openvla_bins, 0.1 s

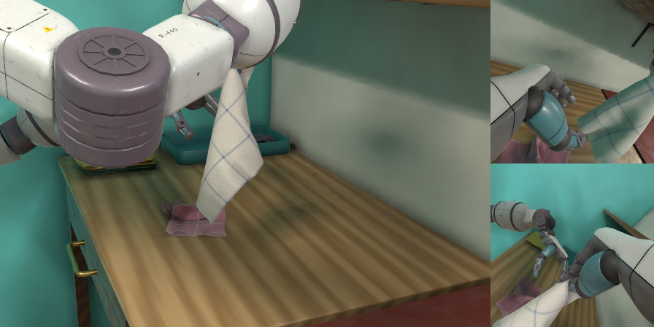R -23 -193 1161, -10 81 57, -36 -57 74, 0, tips 18 49 153, 29 60 154, 7 61 155. L -85 -73 1313, 40 75 -52, -88 14 -46, 60, tips 21 -18 153, 30 -98 155, 5 -98 154. Base. Camera 543, 1 -95 -30

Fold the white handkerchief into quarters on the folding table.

128 128 128 128 128 128 0 128 128 128 128 128 128 128 128 128 128 128 128 128 128 128 127 128 128 128 128 128 128 128 128 128 128 128 128
